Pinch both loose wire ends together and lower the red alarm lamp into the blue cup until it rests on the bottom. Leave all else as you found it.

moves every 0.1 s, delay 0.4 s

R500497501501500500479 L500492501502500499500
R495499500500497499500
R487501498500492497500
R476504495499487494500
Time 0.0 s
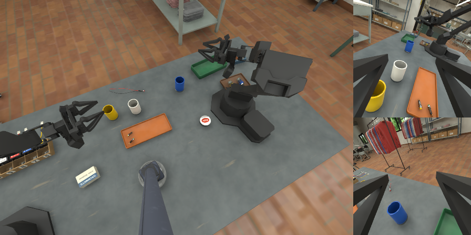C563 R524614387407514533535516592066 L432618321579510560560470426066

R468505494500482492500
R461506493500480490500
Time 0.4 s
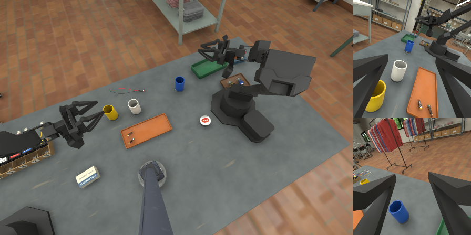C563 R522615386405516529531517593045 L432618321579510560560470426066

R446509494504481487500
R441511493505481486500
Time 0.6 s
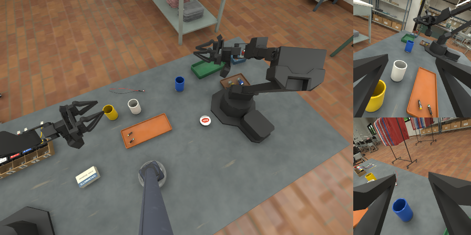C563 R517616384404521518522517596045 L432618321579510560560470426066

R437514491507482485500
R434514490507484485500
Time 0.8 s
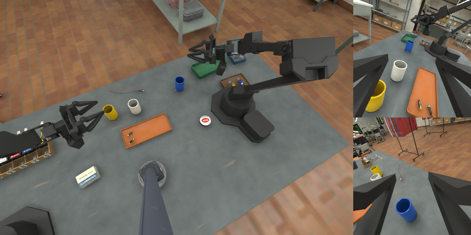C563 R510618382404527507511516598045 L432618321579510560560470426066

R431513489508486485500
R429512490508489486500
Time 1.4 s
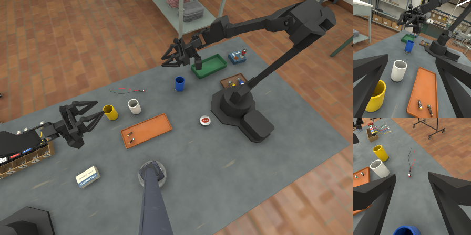C563 R482626377416552482486510598045 L432618321579510560560470426066

R429513491509499493500
R428512491509501494500
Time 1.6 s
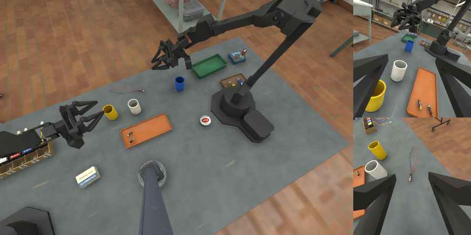C563 R471629375422559480482509598045 L432618321579510560560470426066

R427510492509503496500
R428512493509506497500
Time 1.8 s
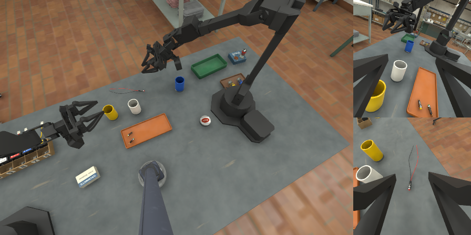C563 R460633373427565481481507598045 L432618321579510560560470426066

R430517493509507498500
R445521495508508497500
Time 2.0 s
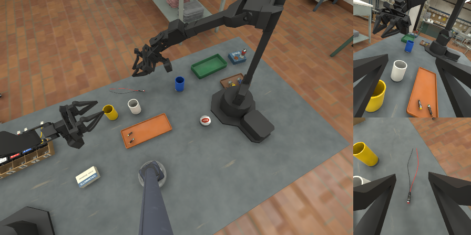C563 R449636371430570483481505598045 L432618321579510560560470426066

R464524498507507496500
R481518501505505497500
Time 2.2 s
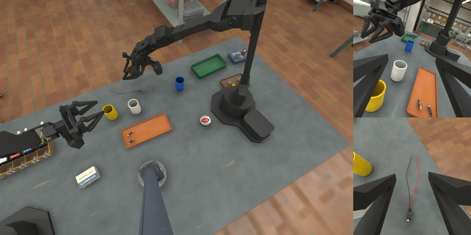C563 R438639370433573488485503599045 L432618321579510560560470426066

R490507504
R493497504503501502500
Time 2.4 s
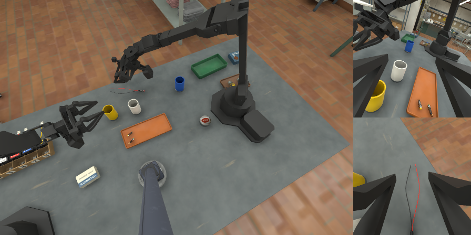C563 R430642369434575492489501599045 L432618321579510560560470426066

hold
hold
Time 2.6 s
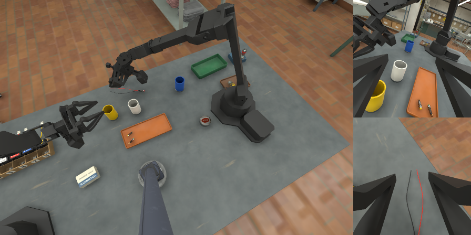C563 R423649368438578498495498600045 L432618321579510560560470426066

R494492501
R491503500501500503500
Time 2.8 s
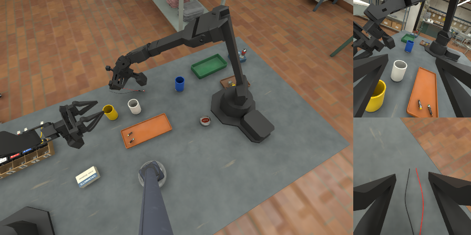C563 R423652368439580500495497600045 L432618321579510560560470426066

R489514499501500504500
R489519498
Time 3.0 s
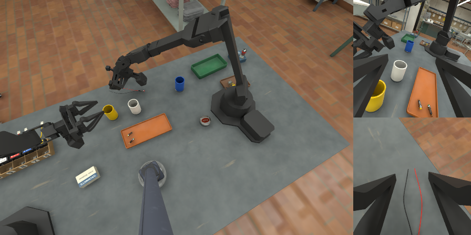C563 R423652368439579501496496600045 L432618321579510560560470426066

R491516497501499504500
R494512498
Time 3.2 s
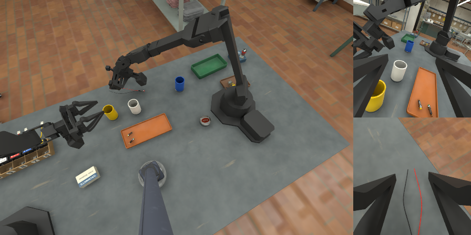C563 R423652369439579501496496600045 L432618321579510560560470426066

R496509499
R498505500500501502500
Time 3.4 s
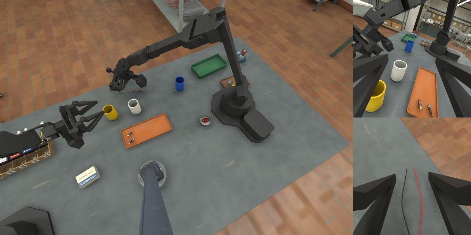C563 R422656369438579501496495600045 L432618321579510560560470426066

hold
hold
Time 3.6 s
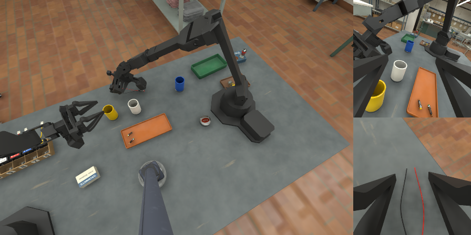C563 R421659368437578501495494600045 L432618321579510560560470426066

hold
R499498499500500501460
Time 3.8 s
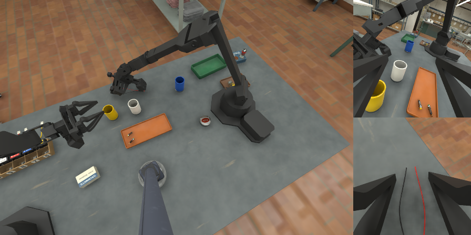C563 R420661368437578501495494600045 L432618321579510560560470426066

R499498499500500501460
R499498499500500501460
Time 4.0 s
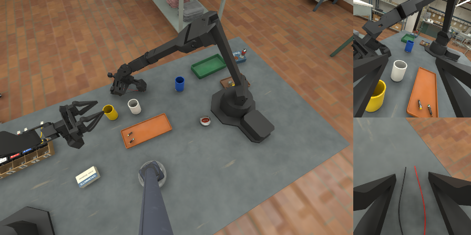C563 R420662368436577502496494600045 L432618321579510560560470426066

R499498497500500501464
hold
hold
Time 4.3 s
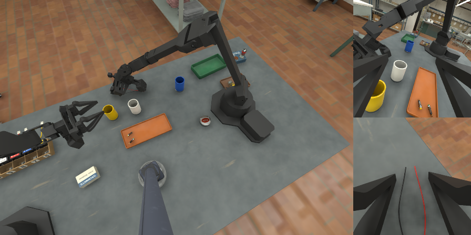C563 R420662369436577502496494600040 L432618321579510560560470426066

hold
hold
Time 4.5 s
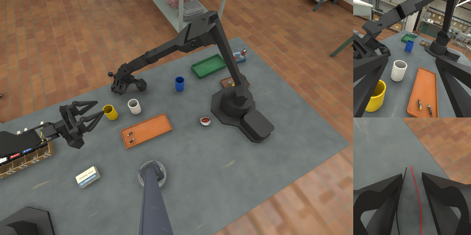C563 R420662370436577502497494600023 L432618321579510560560470426066

hold
hold
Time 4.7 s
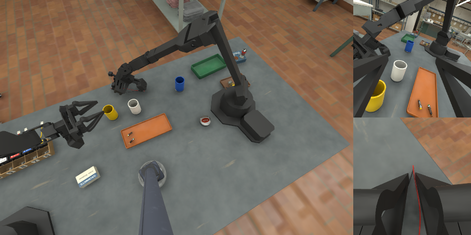C563 R420662370436577503497494600009 L432618321579510560560470426066

hold
hold
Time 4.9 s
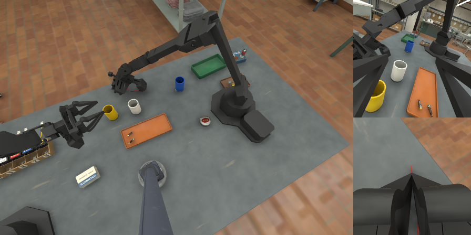C563 R420662370436577503497494600000 L432618321579510560560470426066

R500485494500499502500
R503472494500499503500
R514455493500498502500
R525440493499498501500
R537432496499498500500
R546433499500499498500
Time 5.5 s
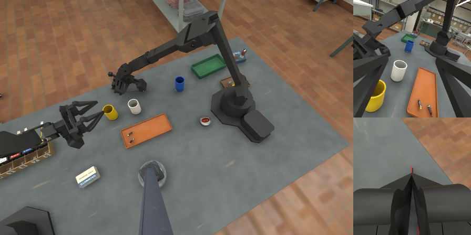C563 R420662370436577503497494600000 L432618321579510560560470426066

R553439502500500497500
R555441504501501497500
